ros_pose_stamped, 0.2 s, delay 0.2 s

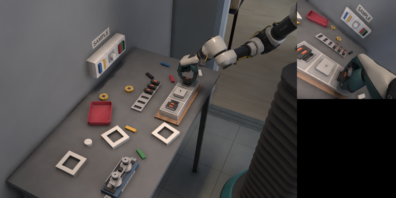R 361 -433 92, 0 0 -100, 60 -80 0, 26, tips 15 17 125, 14 71 125, 7 45 62, -11 42 56, -22 42 51. Base. Camera 1017 541 1042, -31 -66 -68, -90 43 0
pose: {position: {x: 0.3613, y: -0.4328, z: 0.0917}, orientation: {x: 0.948, y: 0.318, z: 0.001, w: 0.000}}
gripper: {position: 0.0265}
thumb: {thumb_x: 0.0148, thumb_y: 0.0165, thumb_z: 0.1246}
index: {index_x: 0.0143, index_y: 0.0713, index_z: 0.1252}
middle: {middle_x: 0.0067, middle_y: 0.0447, middle_z: 0.0624}
ring: {ring_x: -0.0105, ring_y: 0.0425, ring_z: 0.0559}
little: {little_x: -0.0222, little_y: 0.0422, little_z: 0.0508}
base: {forward: 0.0000, left: 0.0000, turn_left: 0.000}

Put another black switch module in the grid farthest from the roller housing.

pose: {position: {x: 0.3617, y: -0.4332, z: 0.0871}, orientation: {x: 0.948, y: 0.318, z: 0.002, w: 0.000}}
gripper: {position: 0.0115}
thumb: {thumb_x: 0.0159, thumb_y: 0.0317, thumb_z: 0.1224}
index: {index_x: 0.0166, index_y: 0.0556, index_z: 0.1215}
middle: {middle_x: 0.0067, middle_y: 0.0447, middle_z: 0.0623}
ring: {ring_x: -0.0103, ring_y: 0.0424, ring_z: 0.0561}
little: {little_x: -0.0216, little_y: 0.0418, little_z: 0.0510}
base: {forward: -0.0001, left: 0.0000, turn_left: 0.000}
